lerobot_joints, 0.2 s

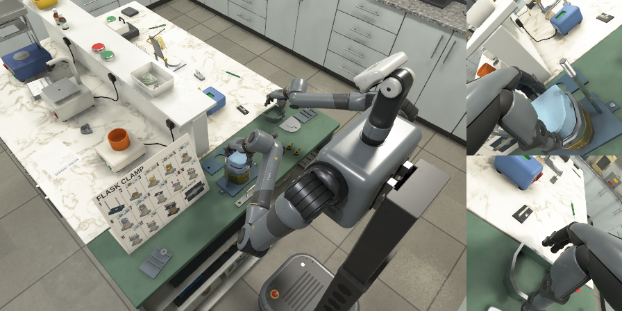R joints 25 50 -42 79 33 -42 40, 647 -350 960, 0 -1 -100, 100 -4 0, 95, tips 17 -9 123, 29 102 125, 6 102 125, -18 102 121. L joints 14 23 -49 116 -5 -86 57, 493 47 1054, 0 1 -100, -100 -1 0, 66, tips 17 -6 124, 27 -88 125, 6 -88 125, -16 -88 121. Torso joints 867. Base. Camera -144 700 2180, 46 -44 -78, -69 -72 0
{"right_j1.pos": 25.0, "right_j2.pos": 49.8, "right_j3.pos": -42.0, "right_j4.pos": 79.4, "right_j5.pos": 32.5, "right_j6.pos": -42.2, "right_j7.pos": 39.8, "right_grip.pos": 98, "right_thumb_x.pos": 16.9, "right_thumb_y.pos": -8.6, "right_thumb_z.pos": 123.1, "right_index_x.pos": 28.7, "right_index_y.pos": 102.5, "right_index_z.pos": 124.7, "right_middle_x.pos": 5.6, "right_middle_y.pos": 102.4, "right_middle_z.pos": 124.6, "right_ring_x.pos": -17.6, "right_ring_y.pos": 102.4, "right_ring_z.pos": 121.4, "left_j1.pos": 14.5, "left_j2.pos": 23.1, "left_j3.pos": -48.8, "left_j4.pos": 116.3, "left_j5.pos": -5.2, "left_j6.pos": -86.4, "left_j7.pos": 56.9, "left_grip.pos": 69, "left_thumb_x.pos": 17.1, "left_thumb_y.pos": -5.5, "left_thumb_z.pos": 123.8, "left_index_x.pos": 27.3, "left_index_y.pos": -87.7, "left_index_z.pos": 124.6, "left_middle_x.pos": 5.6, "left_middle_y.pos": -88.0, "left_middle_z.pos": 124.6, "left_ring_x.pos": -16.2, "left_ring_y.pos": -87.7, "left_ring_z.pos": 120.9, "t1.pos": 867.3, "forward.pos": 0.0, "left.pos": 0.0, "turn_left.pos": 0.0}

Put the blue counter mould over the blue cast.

{"right_j1.pos": 25.0, "right_j2.pos": 49.8, "right_j3.pos": -42.0, "right_j4.pos": 79.5, "right_j5.pos": 32.6, "right_j6.pos": -42.2, "right_j7.pos": 39.7, "right_grip.pos": 99, "right_thumb_x.pos": 17.0, "right_thumb_y.pos": -8.8, "right_thumb_z.pos": 123.7, "right_index_x.pos": 28.5, "right_index_y.pos": 102.5, "right_index_z.pos": 124.9, "right_middle_x.pos": 5.6, "right_middle_y.pos": 102.6, "right_middle_z.pos": 124.5, "right_ring_x.pos": -17.9, "right_ring_y.pos": 102.5, "right_ring_z.pos": 121.3, "left_j1.pos": 14.8, "left_j2.pos": 23.3, "left_j3.pos": -48.2, "left_j4.pos": 115.9, "left_j5.pos": -4.5, "left_j6.pos": -85.4, "left_j7.pos": 56.4, "left_grip.pos": 53, "left_thumb_x.pos": 19.2, "left_thumb_y.pos": -31.6, "left_thumb_z.pos": 121.7, "left_index_x.pos": 26.4, "left_index_y.pos": -73.4, "left_index_z.pos": 123.9, "left_middle_x.pos": 5.6, "left_middle_y.pos": -80.7, "left_middle_z.pos": 123.3, "left_ring_x.pos": -16.2, "left_ring_y.pos": -83.8, "left_ring_z.pos": 120.9, "t1.pos": 867.4, "forward.pos": 0.0, "left.pos": 0.0, "turn_left.pos": 0.0}
